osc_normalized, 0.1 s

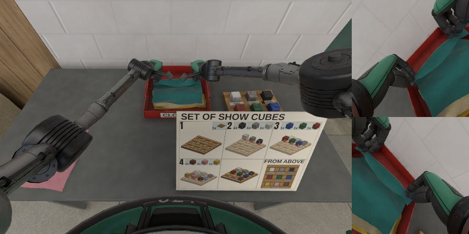R 680 -93 91, 26 -2 -96, 93 26 25, 0, tips 14 43 125, 22 50 125, 4 50 126, -13 47 121, -28 49 109. L 679 84 92, 24 0 -97, -94 25 -24, 0, tips 15 -41 124, 21 -54 125, 4 -52 125, -13 -48 122, -28 -49 109. Base. Head 0 54. Camera 79 0 622, 58 0 -82, 0 -100 0

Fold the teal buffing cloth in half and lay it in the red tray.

[-0.063, -0.005, -0.021, -0.006, 0.063, -0.001, 0.99, 0.000, 0.000, 0.000, 0.000, 0.000, 0.000, 0.000, 0.000, 0.000, 0.000, 0.000, 0.000, 0.000, 0.000, 0.000, -0.066, 0.004, -0.017, -0.001, 0.055, 0.000, 0.99, 0.000, 0.000, 0.000, 0.000, 0.000, 0.000, 0.000, 0.000, 0.000, 0.000, 0.000, 0.000, 0.000, 0.000, 0.000, 0.000, 0.000, 0.000, 0.000, 0.000]
